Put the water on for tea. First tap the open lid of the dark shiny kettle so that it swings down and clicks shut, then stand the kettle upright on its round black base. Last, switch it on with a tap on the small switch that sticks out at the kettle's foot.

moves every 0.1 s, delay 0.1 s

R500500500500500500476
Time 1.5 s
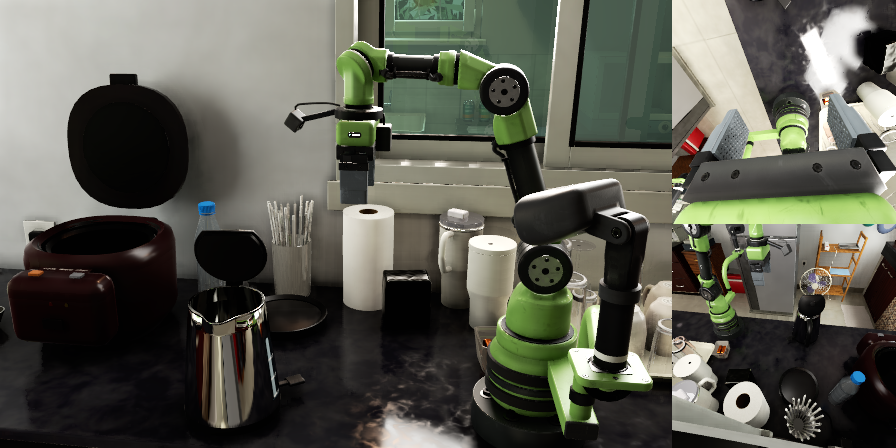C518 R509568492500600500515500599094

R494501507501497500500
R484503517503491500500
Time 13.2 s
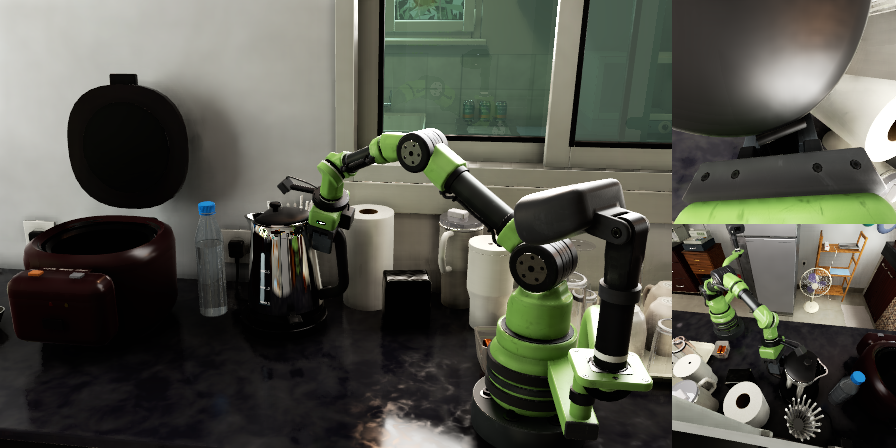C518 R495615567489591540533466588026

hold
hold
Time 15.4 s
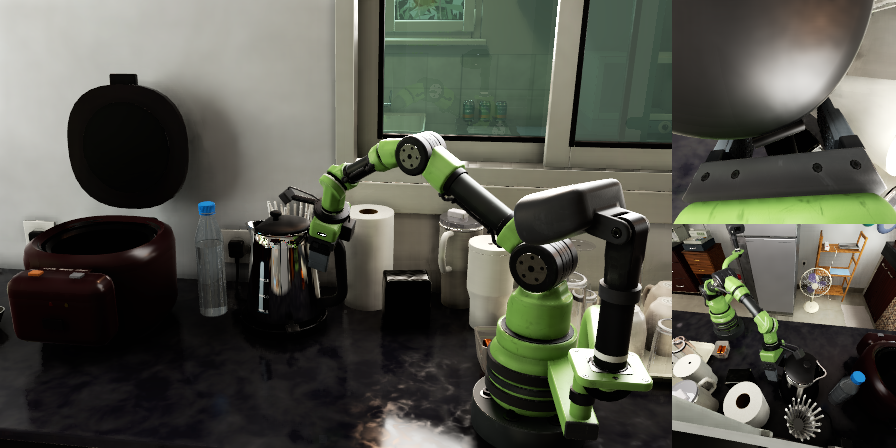C518 R495621567487591540533466588072

R511495494499499500500
R524489487497499501500
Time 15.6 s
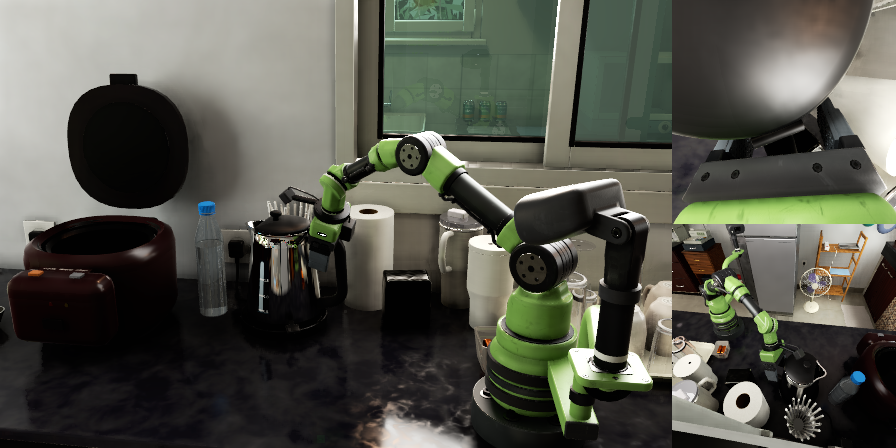C518 R495621567487591540533466588072

R539483477495500502500
R546481469492502503500
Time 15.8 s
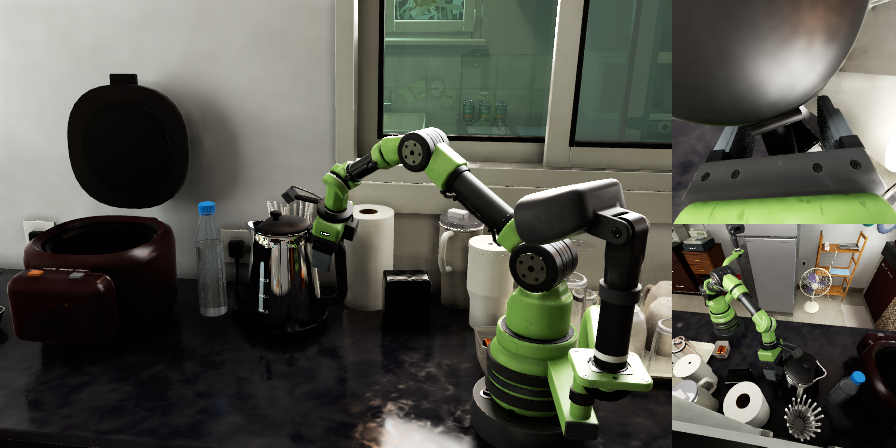C518 R497620565487591539533467588072

R541488461490508504500
R528496457489514504500
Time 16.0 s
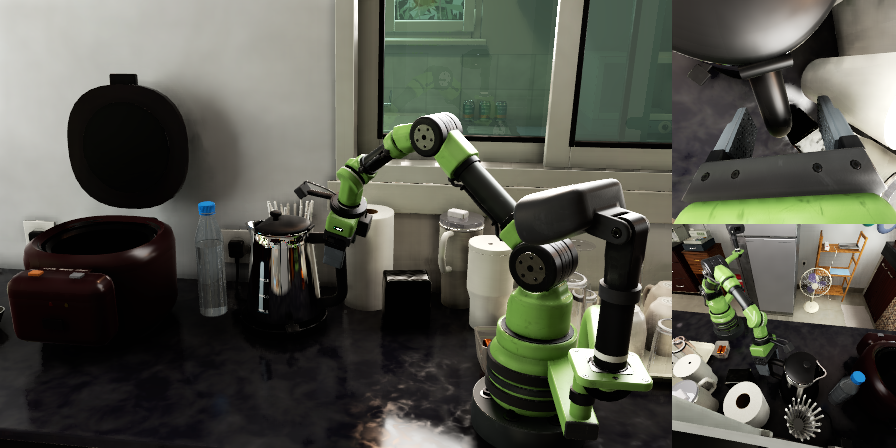C518 R504617561485592536534470589072

R510506457490520504500
R496512460491523504460
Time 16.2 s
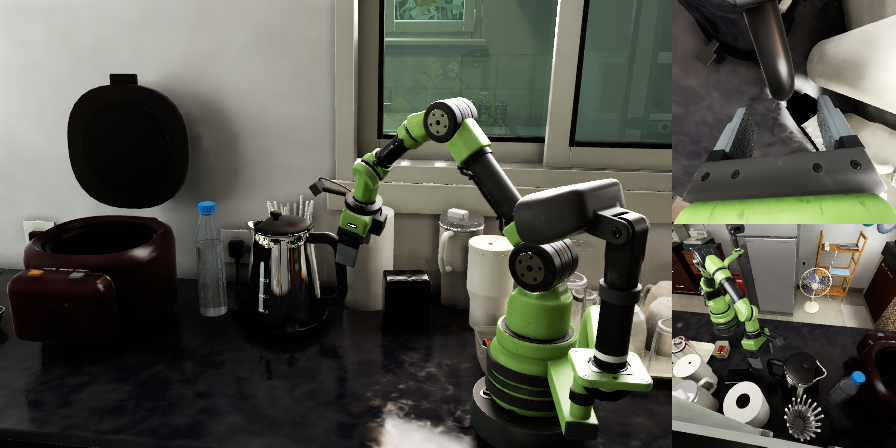C518 R510615555485593532539476589072

R484515466493525504460
R478517471494526504460
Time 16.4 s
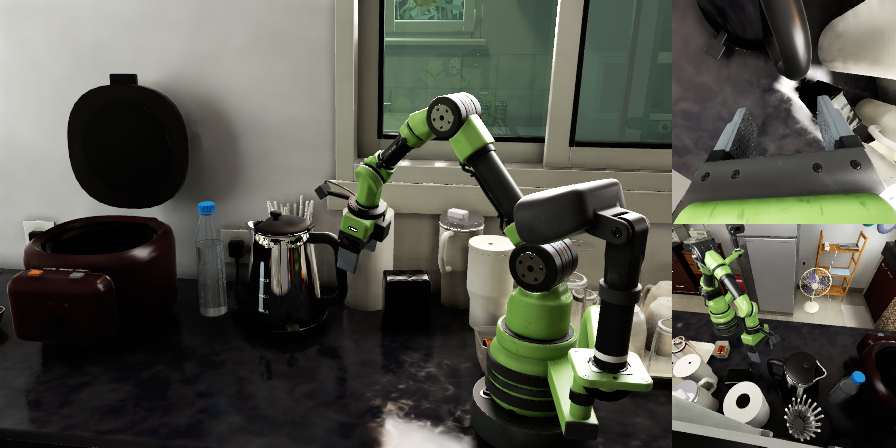C518 R510616550486594530547480586072

R472518475495526504460
R469520479495526504468
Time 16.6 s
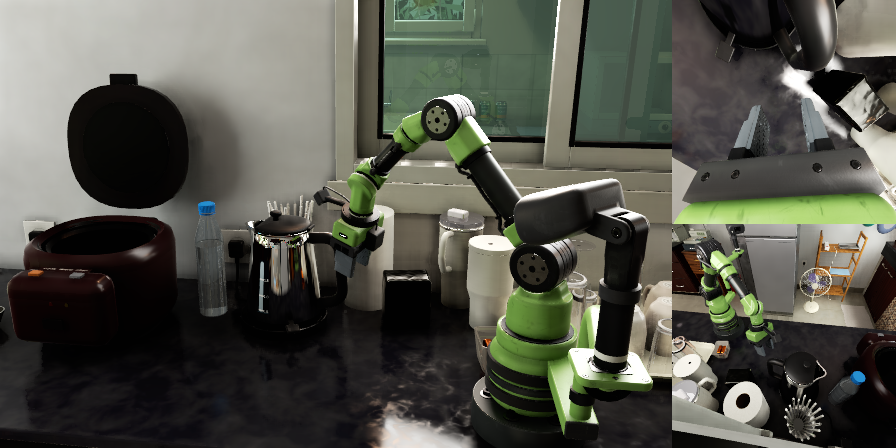C518 R507619544488595528562485577032

R465520484496525505500
R464521489496525505500
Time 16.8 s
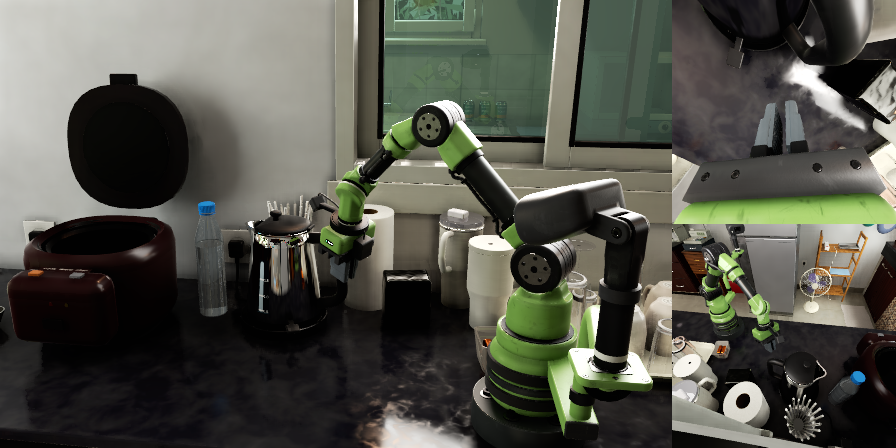C518 R502622540490596527572488568000

R462523494496525506500
R461525499496525506500
